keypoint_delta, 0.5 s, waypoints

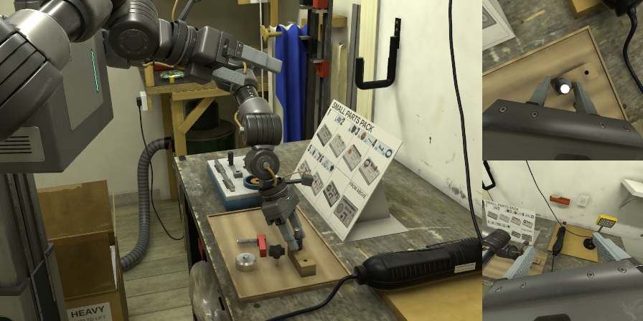R 14 188 842, 84 43 33, 48 -34 -81, 110. L 107 657 1089, 38 91 -16, -40 0 -92, 46. Camera 722, -2 38 93, 100 4 0

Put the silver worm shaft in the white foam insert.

R500500500 L500501501516500536484500462
